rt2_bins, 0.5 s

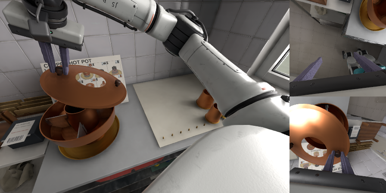R 574 -53 1202, 50 17 -85, 36 85 38, 23. L 332 290 1129, 0 0 -100, 0 -100 0, 128. Base. Head -40 40. Camera 136 -54 1367, 59 -49 -64, -64 -77 0

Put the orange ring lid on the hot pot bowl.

0 130 169 114 128 128 128 255 128 128 128 128 128 128 0 128 128 128 128 128
